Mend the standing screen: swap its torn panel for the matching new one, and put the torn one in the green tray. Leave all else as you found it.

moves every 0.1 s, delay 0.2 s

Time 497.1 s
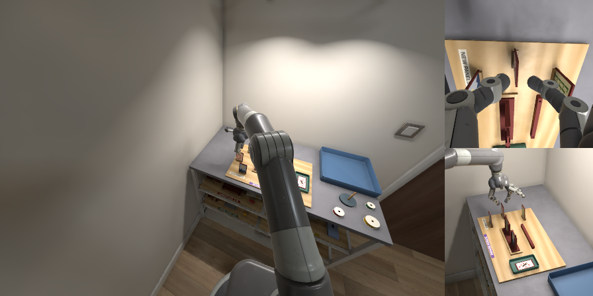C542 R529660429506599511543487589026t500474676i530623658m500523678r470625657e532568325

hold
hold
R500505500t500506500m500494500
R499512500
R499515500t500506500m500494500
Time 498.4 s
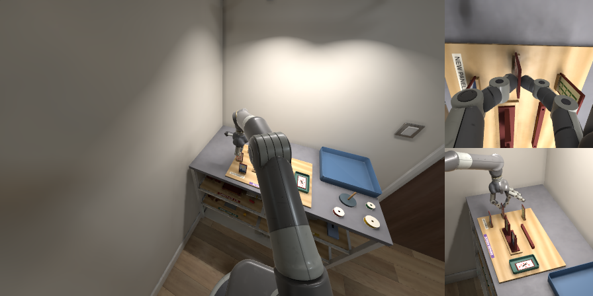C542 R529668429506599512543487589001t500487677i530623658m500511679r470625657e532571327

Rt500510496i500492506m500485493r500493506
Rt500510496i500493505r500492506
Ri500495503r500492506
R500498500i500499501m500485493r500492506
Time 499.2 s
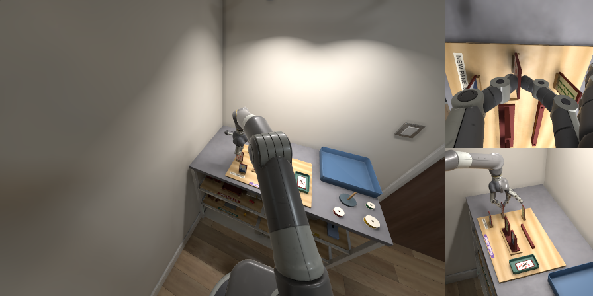C542 R529663429506599512543487589000t500488676i530605672m500510678r470607670e532569326

R521455488
R525455486498500501500
R529458483
R535464481
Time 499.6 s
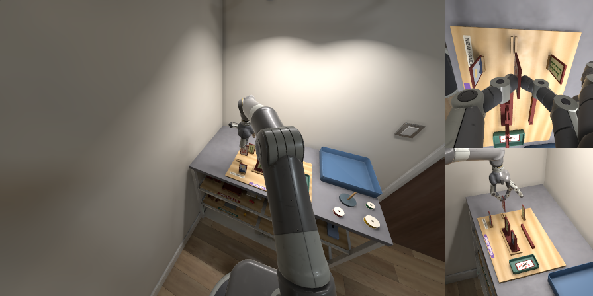C542 R536647425505599511543488590000t500488676i530603674m500510678r470600675e535562321

R541477476498500500500
R546489474
R548498474498500501500
R548500473
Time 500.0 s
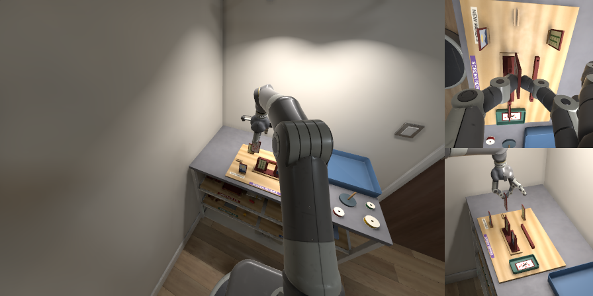C542 R552634416505599509543490590000t500488676i530603674m500510678r470599675e542552313

R544504475
R537509479499500500500
R522514488
R508514496
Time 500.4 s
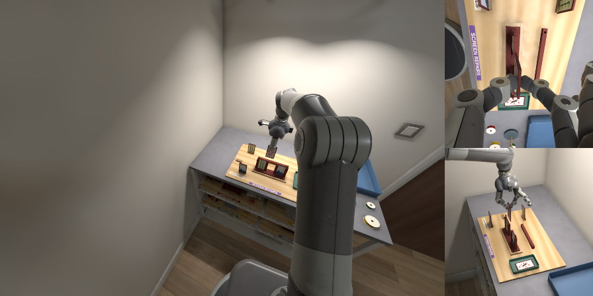C542 R572635405503600508543491590000t500488676i530603674m500510678r470599675e549545305

R500509500
hold
R500500500
hold
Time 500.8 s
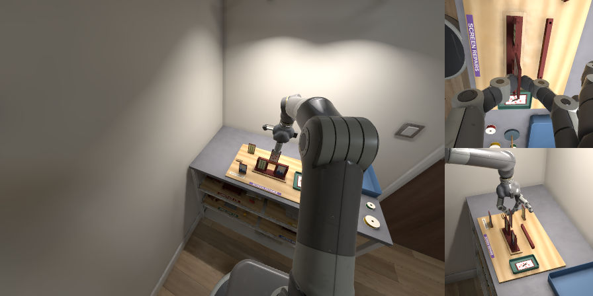C542 R576640402503600508543492590000t500488676i530603674m500510678r470599675e552545304

hold
R500503500
R500506499501500500500
R500507499
R500505500
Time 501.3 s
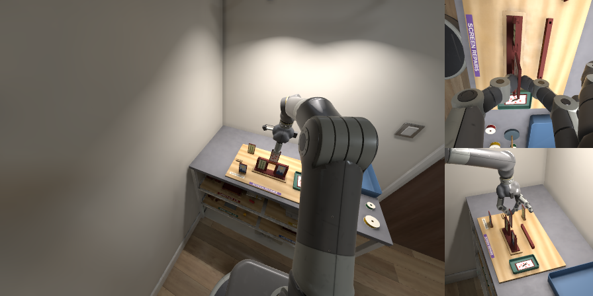C542 R576640403504600508543492590000t500488676i530603674m500510678r470599675e552545305

R500506500
R500507500
R500504500
hold
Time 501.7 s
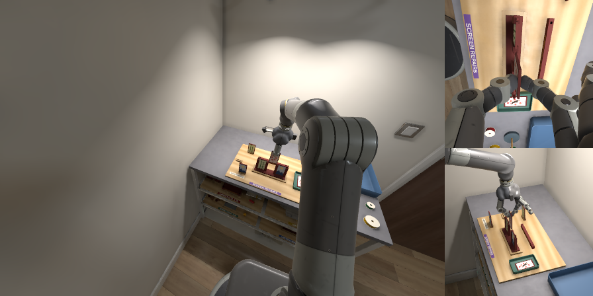C542 R576643402504600508543491590000t500488676i530603674m500510678r470599675e552545305

hold
R500509500
R500520500
R500530500
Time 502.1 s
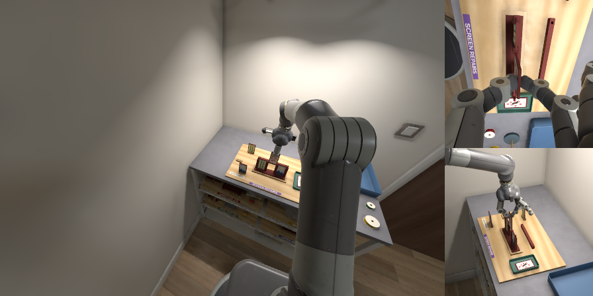C542 R576644402504600508543491590000t500488676i530603674m500510678r470599675e552545305

R500535500
R499532500
R500524500
R500515499
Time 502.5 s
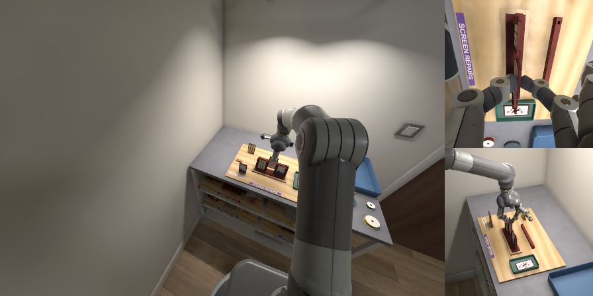C542 R576656402504600508543491590000t500488676i530602674m500510678r470599675e552548308

R500509499
hold
hold
hold
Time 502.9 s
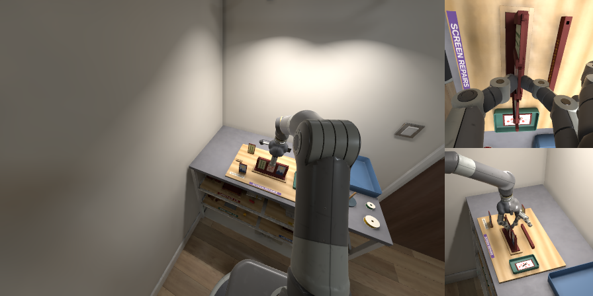C542 R576664402504600508543491590000t500488676i530602674m500510678r470599675e553550311

R500500500t500507497i500504497m500489495
R500501500t500502499i500502499m500496499
Rt500499500i500501500m500501500
R500499500t500498500m500502500
R500490500t500497500m500503500
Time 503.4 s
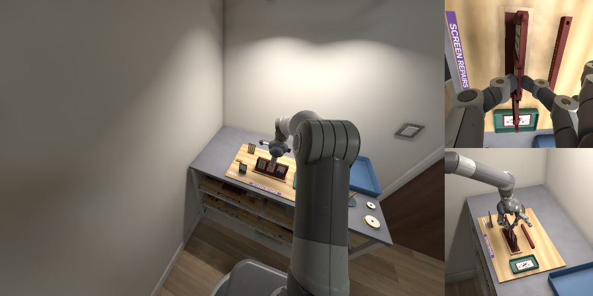C542 R576664402504600509543491590000t500487676i530602674m500510678r470599675e553550311

R501480503t500496500i500499500m500504500
R505478515t500488500i500511493m500511500r500512492
R509484530498501500500t500482500i500517488m500517500r500514491
R513497541497501501500t500485500i500517488r500515490
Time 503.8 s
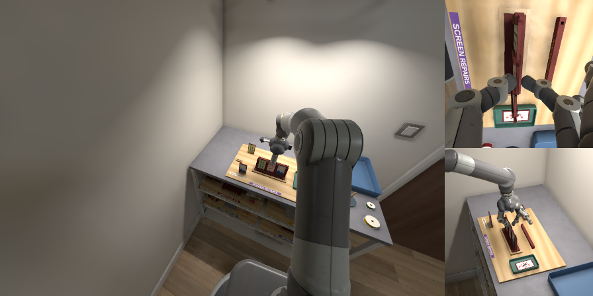C542 R576658404504600509543491590008t500483676i530602674m500514678r470599675e553549310

R513511543498500501500i500512490r500515489
R511525536498500501500i500507494r500512491
R508535527t500499500i500504496
R505539516i500503498r500503497
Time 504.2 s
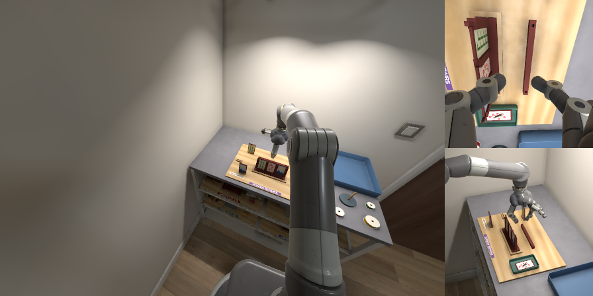C542 R581659420503600505544494590039t500468676i530621660m500530678r470619662e556563322

R503536506r500501499
R501527501
R500518500r500501499
R500508500
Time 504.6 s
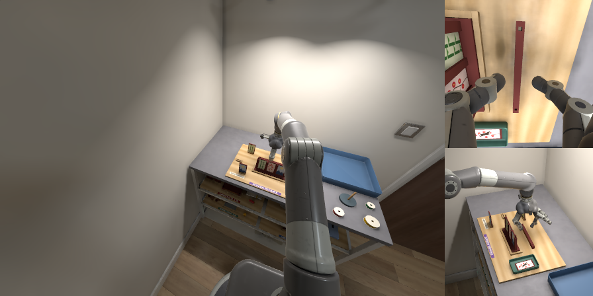C542 R583675426502600504544496590040t500467676i530624657m500530678r470624658e559578331

hold
hold
R500500500
R500501500t500505500m500495500
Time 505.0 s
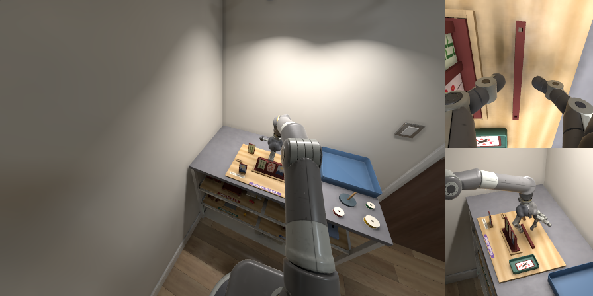C542 R583678426502600504544495590040t500467676i530624657m500530678r470624657e559579332

R500506500t500506500m500494500
R500511500t500506500m500494500
R500514500t500506500m500494500
R500514500t500506500m500494500
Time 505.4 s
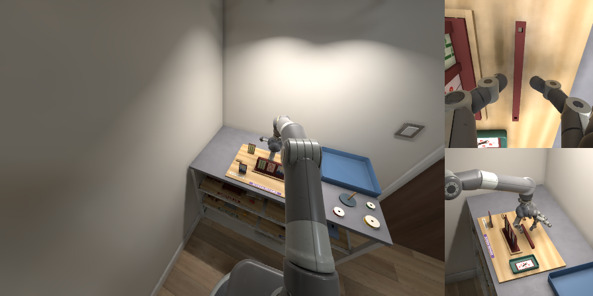C542 R583680426502600504544495590030t500472676i530624657m500525678r470624657e559580332

R500511500t500506500m500494500
R500507500t500506500m500494500
Rt500506500m500494500
Rt500505500m500494500
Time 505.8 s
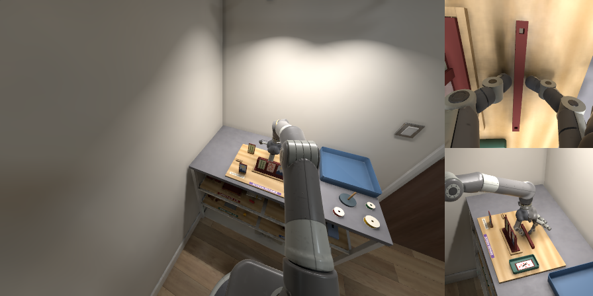C542 R583685426502600504544495590018t500478676i530624657m500519678r470624657e559582333

Rt500506500m500494500
Rt500508496i500497502m500487494r500497502
R500501500t500516492i500493506m500474486r500493506
Rt500523488i500493506m500464479r500492506
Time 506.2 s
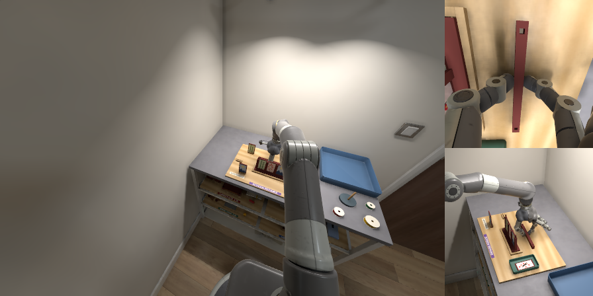C542 R583685426502600504544495590010t500482677i530624657m500515679r470624657e560582333

Ri500492506m500466481r500492506
Ri500492506m500466481r500492506
R500498500i500492506r500492505
R500489500i500492505r500492505
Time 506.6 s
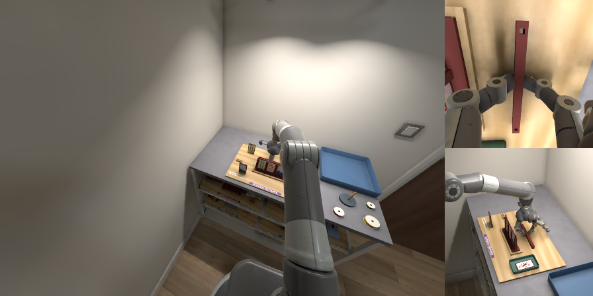C542 R583685426502600504544495590007t500483675i530615665m500514678r470615664e560583333

R500478500i500492505r500492505
R500466500i500492505r500492505
R500457499i500492505r500492504
R498452495i500494503m500465481r500492504
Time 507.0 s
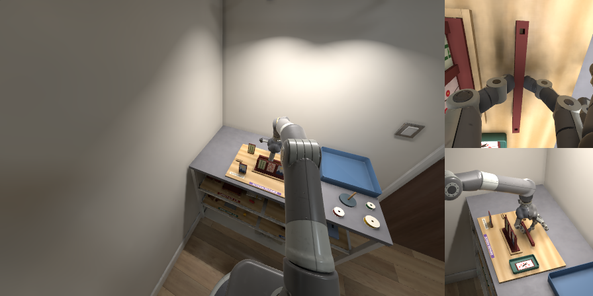C542 R583677426502600505544495590007t500483675i530605672m500514678r470604671e559579331

R495452489i500497501r500493504
R490461477
R485472467499499500500i500497501
R484484467
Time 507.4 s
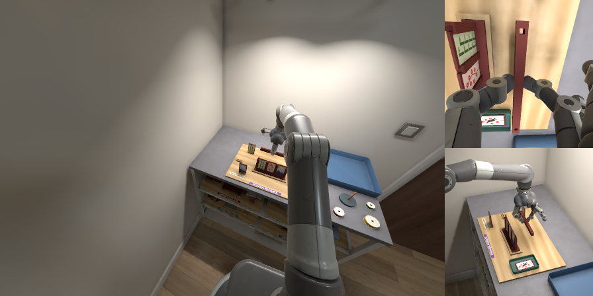C542 R581657421502600505544494590007t500483675i530599675m500514678r470596676e557566324

R487494472i500496502
R491502481
R494502489
R497501495
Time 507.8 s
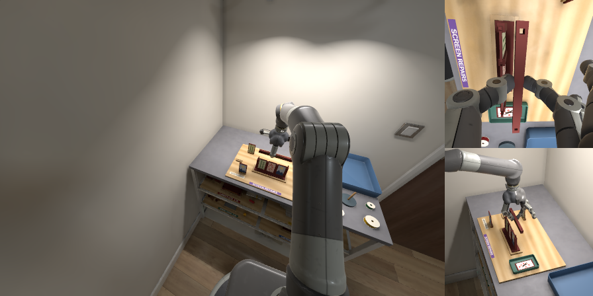C542 R576653410502600505543495590007t500483675i530595676m500514678r470595677e553555315

hold
hold
hold
R498501495501500499500
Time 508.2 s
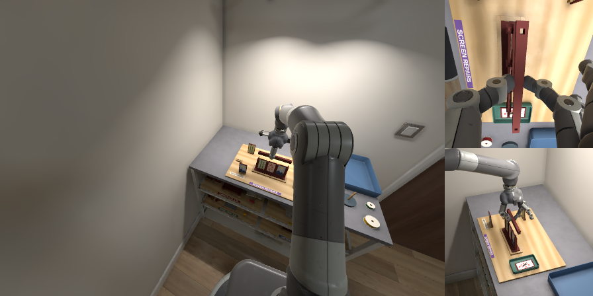C542 R574653408502600504543495590007t500483675i530594677m500514678r470595677e552553313

R496501490503500498500
R495501490
R497501493
R499504498
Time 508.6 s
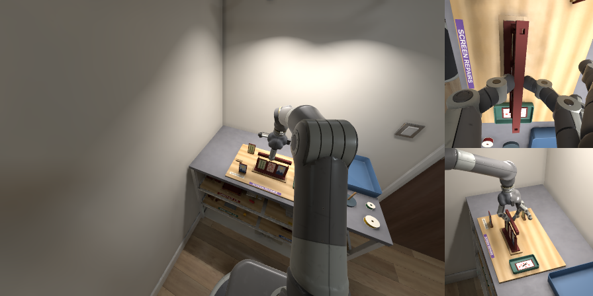C542 R573654405504600507543492590007t500483675i530594677m500514678r470595677e551549310

R500504500
R500506500
R500507499
R500505500
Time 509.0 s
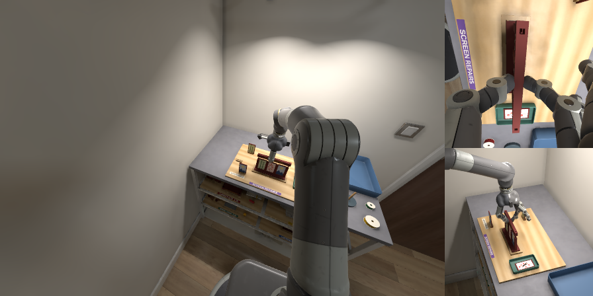C542 R573655404504600507543492590007t500483675i530594677m500514678r470595677e551549310

R500502500
hold
hold
R500504500
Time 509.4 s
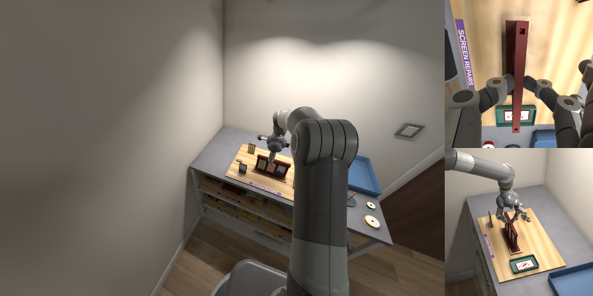C542 R573657404504600507543492590007t500483675i530594677m500514678r470595677e551550310

R500508500
R500509500
R500506500
hold
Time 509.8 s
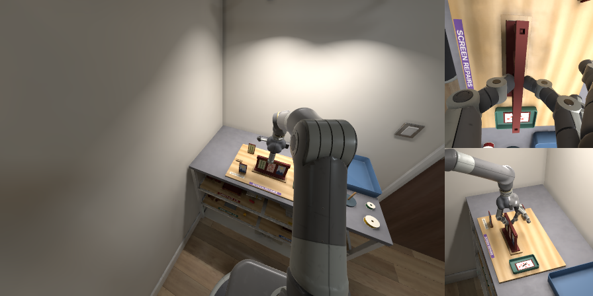C542 R573660404504600507543492590007t500483675i530594677m500514678r470595677e551551311

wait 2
Rt500511496m500481492
R500502500t500499500m500499500
Rt500498500m500501500
R500500500t500497500m500502500
R500490500t500497500m500503500
R500476499t500492500i500509496m500509500r500509496
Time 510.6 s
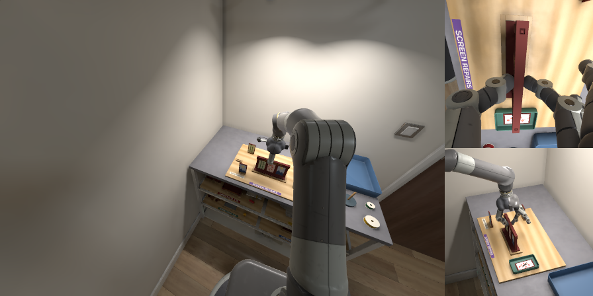C542 R573661404504600507543492590012t500481675i530594677m500516679r470595677e551551312

R498463494t500484500i500517491m500517499r500517491
R494456487t500484500i500517490m500517499r500521487
R489457478i500515490m500511500r500517488
R486464472i500513490r500513490
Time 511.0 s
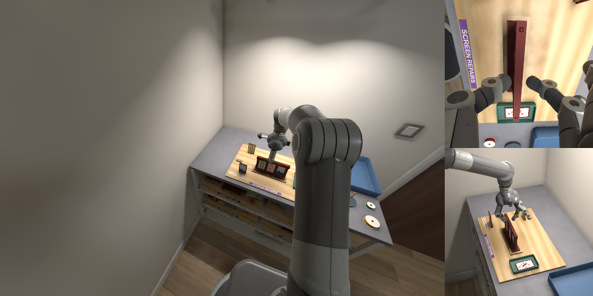C542 R572652403504600507543492590027t500474676i530603673m500524678r470603673e551547308

R489473475i500511491r500508493
R492482482i500508494r500505495
R496492491
Rr500505496
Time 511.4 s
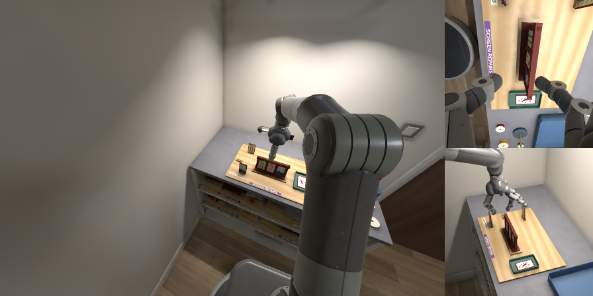C542 R567635393504600508543491590049t500463676i530620661m500535678r470622659e548538295

Rr500505496
Ri500501499
Rr500503497
Ri500502498
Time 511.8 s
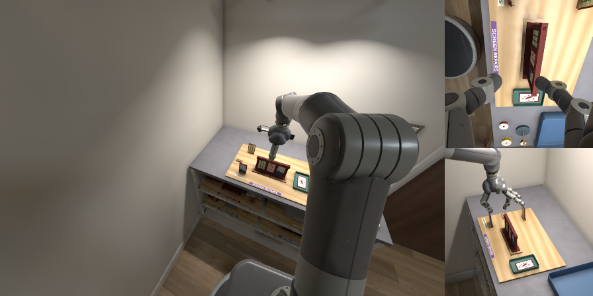C542 R566633390504600507543492590049t500462676i530623658m500535678r470622660e548536292

hold
hold
hold
Ri500503497
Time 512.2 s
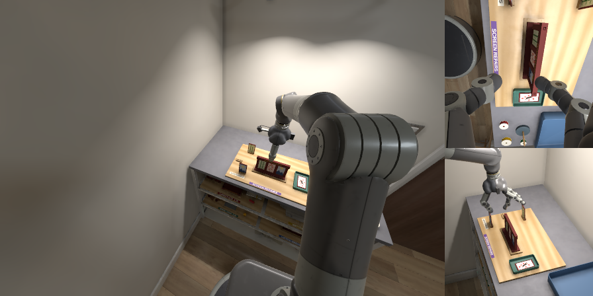C542 R566633390504600507543492590049t500462676i530623659m500535678r470624657e548536292

hold
hold
hold
hold
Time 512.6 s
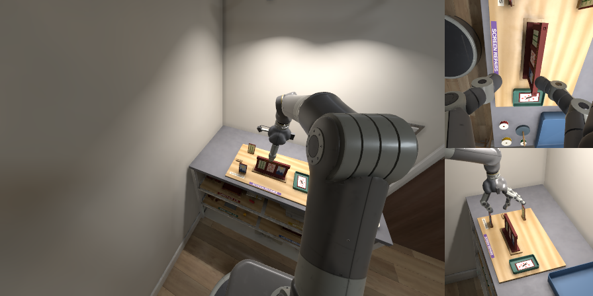C542 R566633390504600507543492590049t500462676i530623659m500535678r470625657e548537292

hold
hold
hold
hold
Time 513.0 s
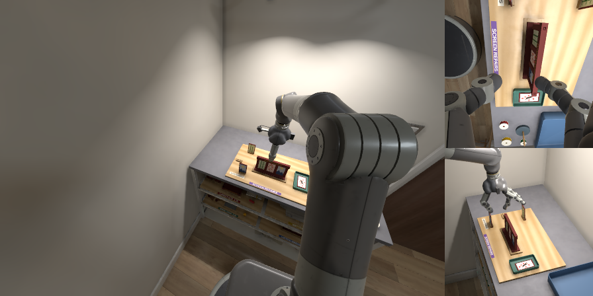C542 R566633390504600507543492590049t500462676i530623659m500535678r470625657e548537292

done
